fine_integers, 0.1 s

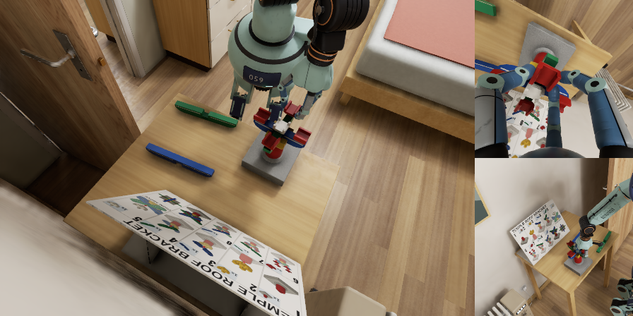R 346 132 195, 13 -4 -99, 33 94 0, 30, tips 0 -37 147, 14 8 147, -13 8 147. Camera 822 60 709, -49 -8 -87, -24 97 5
34614,13209,19503,5068,29628,-314,2956,0,-3744,14723,1360,758,14674,-1322,777,14655

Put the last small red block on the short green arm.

34613,13210,19103,5069,29627,-315,1476,0,-2498,14436,1146,116,14462,-1048,22,14392
